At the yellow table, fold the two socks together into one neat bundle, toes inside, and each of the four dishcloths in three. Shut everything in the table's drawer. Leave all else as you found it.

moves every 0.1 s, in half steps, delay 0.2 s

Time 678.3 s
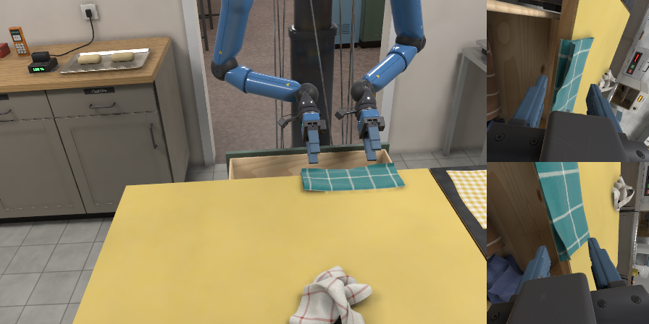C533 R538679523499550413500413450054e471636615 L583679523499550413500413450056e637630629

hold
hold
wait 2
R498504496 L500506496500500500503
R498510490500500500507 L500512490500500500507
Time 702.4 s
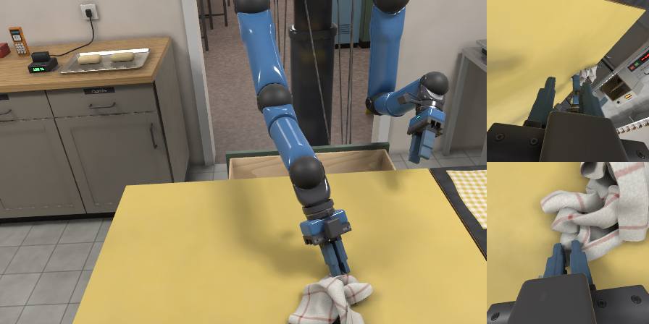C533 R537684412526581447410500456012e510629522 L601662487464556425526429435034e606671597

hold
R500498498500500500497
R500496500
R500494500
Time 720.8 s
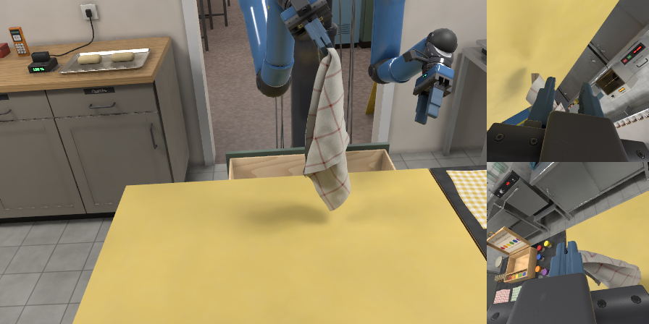C533 R535575465530544415412547493003e511623545 L600632487464556425528430434034e606642596

L462496494506496526500
R500498502 L460496496506496528500
L460496494506496528500
L460498496506496528500
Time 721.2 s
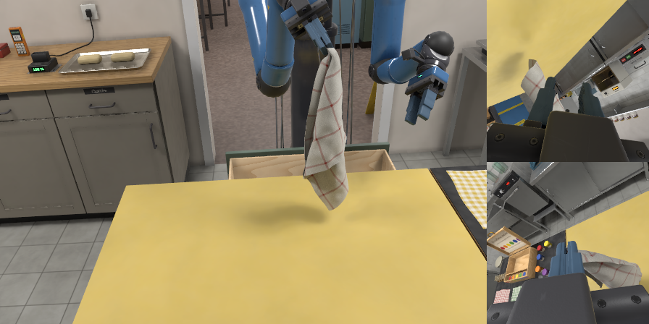C533 R535575465530544415412547494003e511623545 L593631485456551426542439433034e606642597

L462496496506496528500
L462496496506496528500
L460496494506496528500
L460498494506496528500
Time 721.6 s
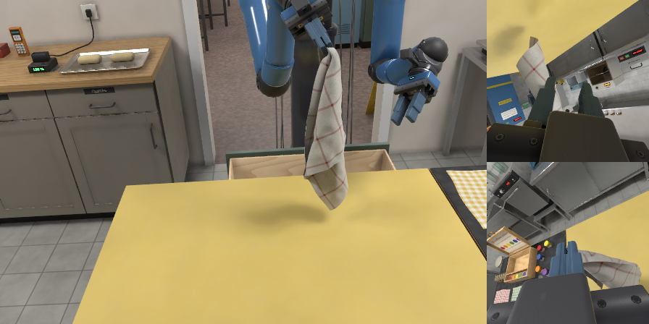C533 R535575465530544415412547494003e511623545 L585631485449546427554452431034e606642597

L460496494506496528500
L462496496506494528500
L462496496506494530500
L460496496506496528500
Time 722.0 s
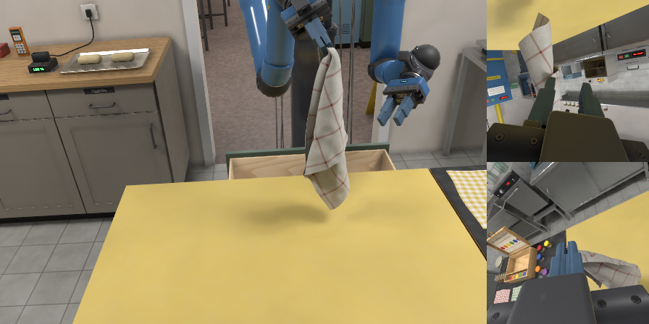C533 R535575465530544415412547494003e511623545 L576630483442538427566468431034e606642598

L460498496506496528500
L460496494504496528500
L464496494504496526500
L470496498504496522500
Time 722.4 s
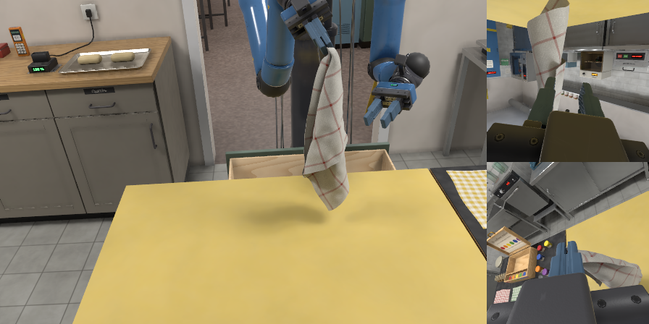C533 R535575465530544415412547494003e511623545 L567630482438528427573487433034e606642600

L480498498504498516500
L490500498
L496498500500500502500
hold
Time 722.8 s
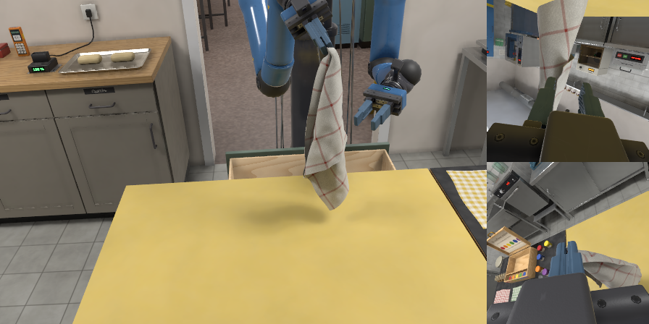C533 R535575465530544415412547493003e511623545 L561629481436521426575500434034e606642600

hold
hold
L490500494500494500500
L476502488500486500500
L466502484500482500500
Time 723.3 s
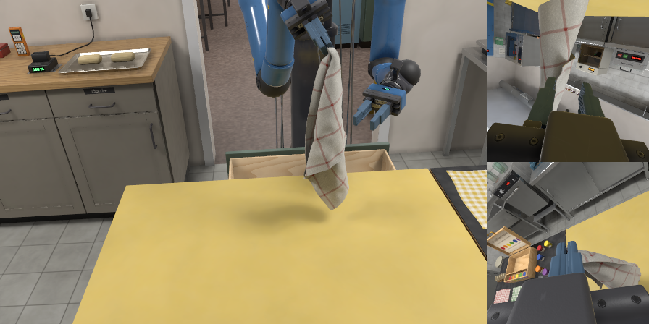C533 R535575465530544415412547493003e511623545 L561629481436521426576500435034e607642600

R500500500 L462500480500480500497
L464500480500484500500
L472500480500490500500
L482500480500494500500
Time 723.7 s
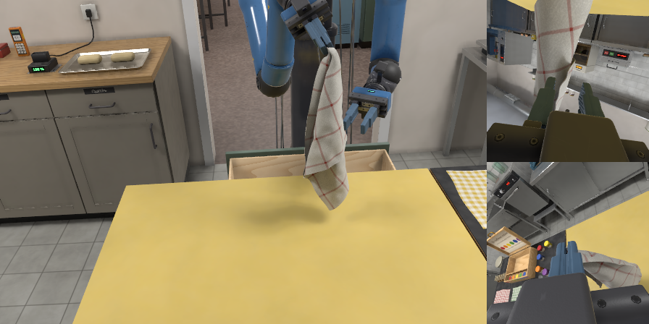C533 R535575465530544415412547494003e511623545 L553629477447521418584500446034e607642599

L488502480
L492502480
L492502480
L494502482
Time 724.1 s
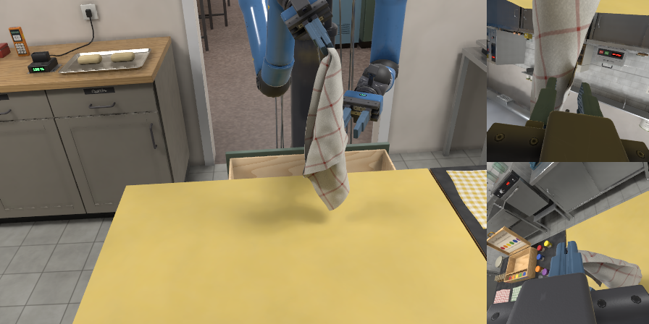C533 R535575465530544415412547494003e511623545 L549630473450521416586501449031e605642594

L498502482
L500502482
L500502484
L500500488
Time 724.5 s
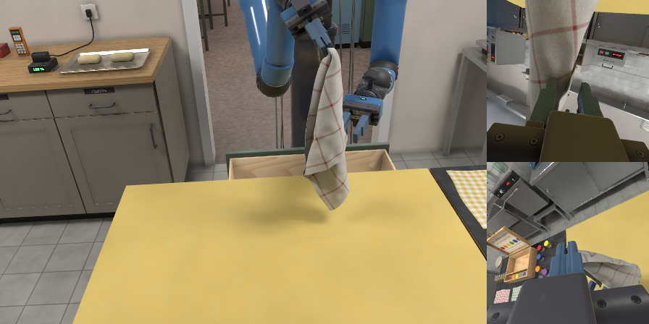C533 R535575465530544415412547494003e511623545 L548630468450521416586500449031e604641590

L500500492
hold
hold
hold
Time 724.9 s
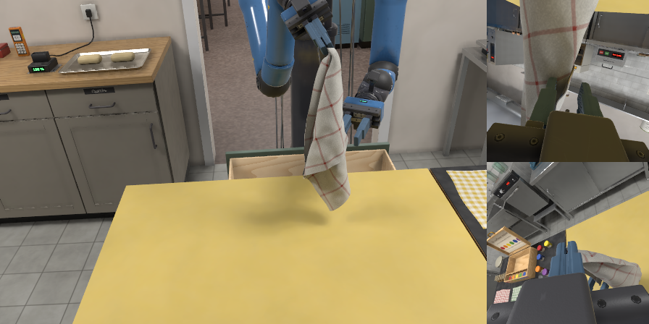C533 R535575465530544415412547494003e511623545 L548631466450521416586501449031e603641587

hold
hold
hold
hold
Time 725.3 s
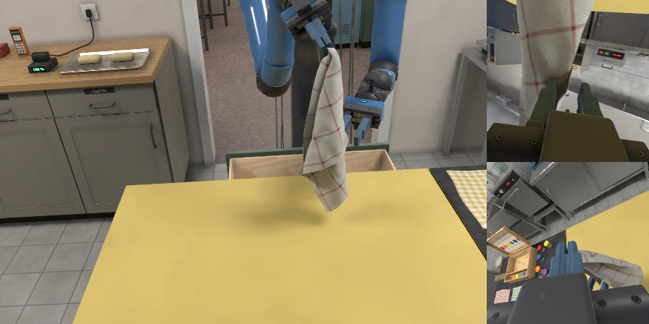C533 R535575465530544415412547493003e511623545 L548631466450521416586501449031e603641587

hold
hold
hold
hold
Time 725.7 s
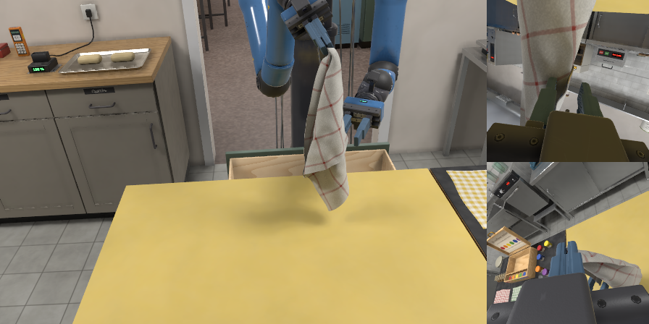C533 R535575465530544415412547493003e511623545 L548631466450521416586501449031e603641587

hold
hold
hold
hold
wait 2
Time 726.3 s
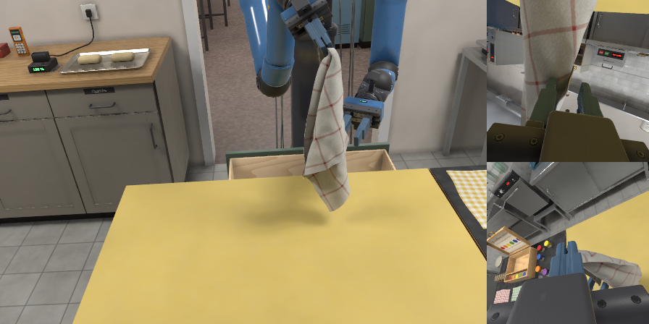C533 R535575465530544415412547493003e511623545 L548631466450521416586501449031e603641587

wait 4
L500500498
L500500496500500500494
L502498496
L502498494500500500490
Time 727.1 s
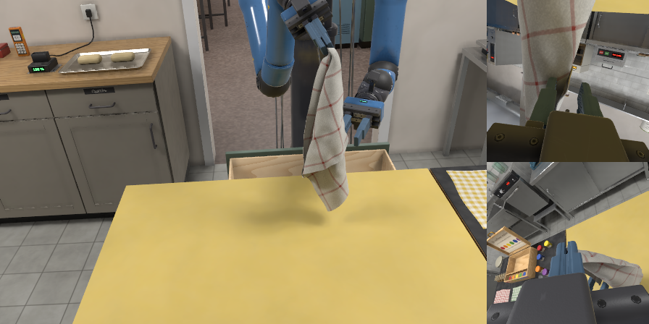C533 R535575465530544415412547493003e511623545 L548631466450521416586501449031e603641587

L502500494
L500500494500500500495
L500500494
L502500494
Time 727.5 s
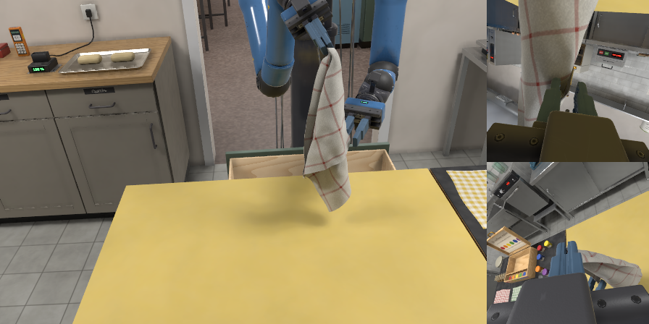C533 R535575465530544415412547493003e511623545 L549631464450521416586500449021e603641586

L502500496
L500500498
hold
L500500500498500500497
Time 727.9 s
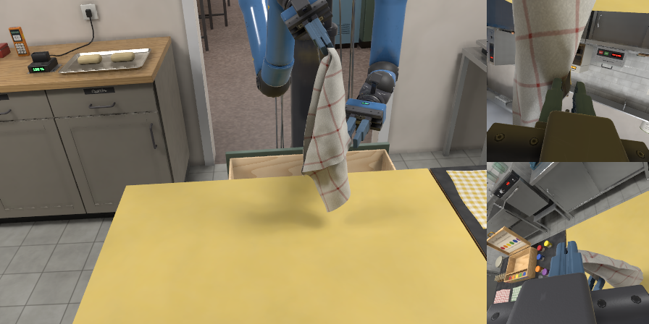C533 R535575465530544415412547493003e511623545 L549631463450521416586501449018e602641585

hold
hold
hold
hold
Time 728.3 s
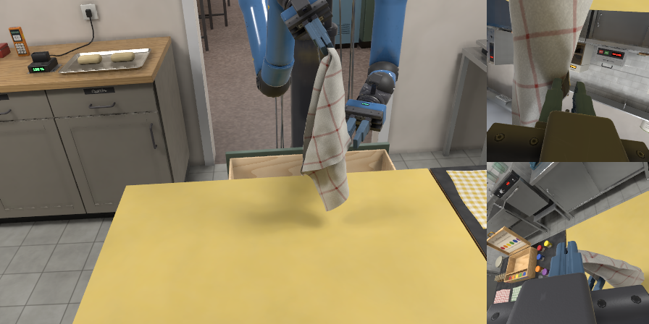C533 R535575465530544415412547493003e511623545 L549631463450520416586500449018e602641585

hold
hold
hold
hold
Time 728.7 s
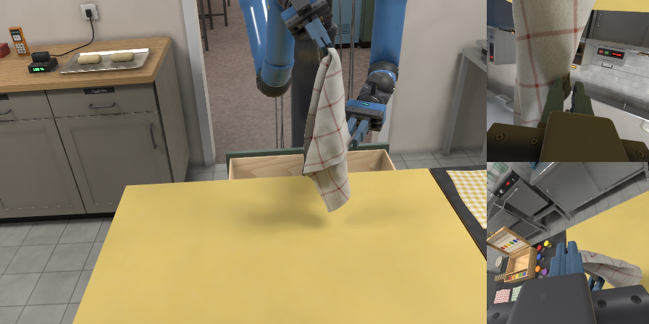C533 R535575465530544415412547493003e511623545 L549631463450520416586500449015e602641585

L500498500500500500496
hold
L500498500500500500495
hold
L500500500500500500505
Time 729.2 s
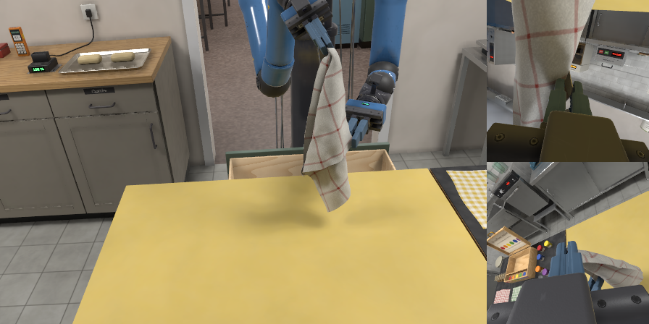C533 R535575465530544415412547493003e511623545 L549631463450521416586500449004e602641585

hold
L500500502500500500495
hold
hold
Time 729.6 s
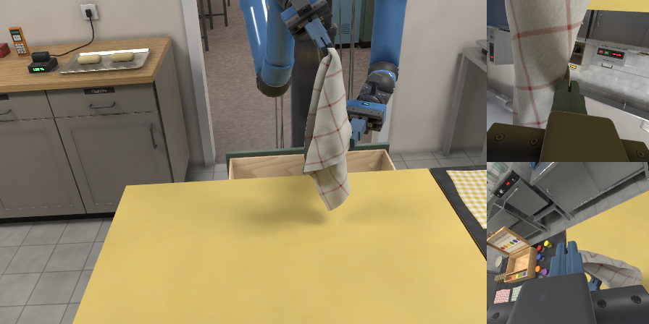C533 R535575465530544415412547493003e511623545 L549631463450521416586500449005e602641585

hold
hold
hold
hold
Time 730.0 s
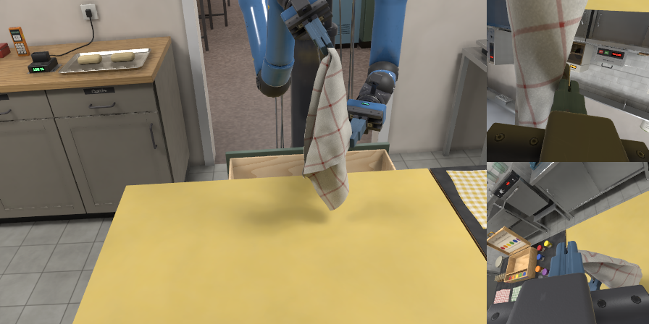C533 R535575465530544415412547493003e511623545 L549631463450521416586500449002e602641585

hold
hold
hold
hold
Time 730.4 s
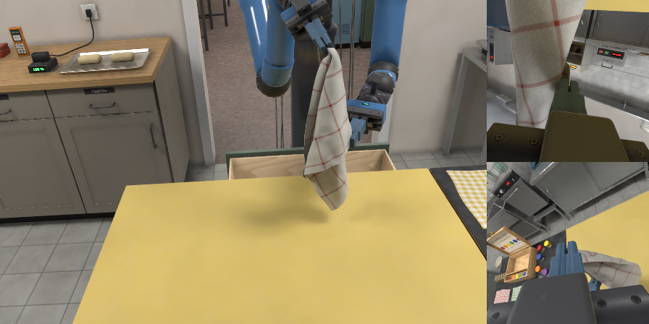C533 R535575465530544415412547493003e511623545 L549631463450521416586500449002e602641585

hold
hold
hold
hold
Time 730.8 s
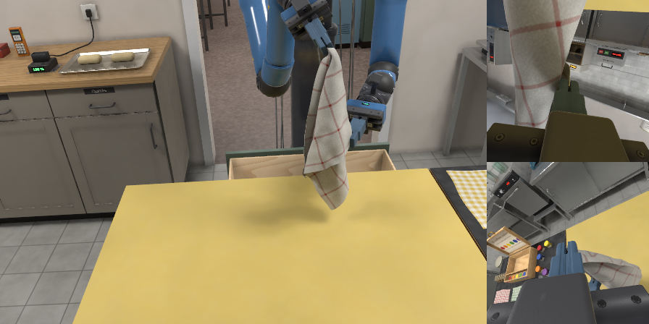C533 R535575465530544415412547493003e511623545 L549631463450521416586500449002e602641585

hold
hold
hold
R500498500500496506500 L508494500500502494500
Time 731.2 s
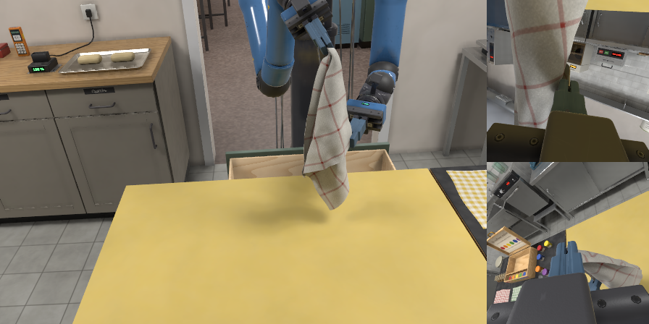C533 R535575465530544415412547493003e511623545 L549631463450521416586500449002e602641585

R498500498498492516500 L518490498500502486500
R498500496496490524500 L526484498500502480500
R498500496496488528500 L532480496498502478500
R498500496496486530500 L532478496498504476500
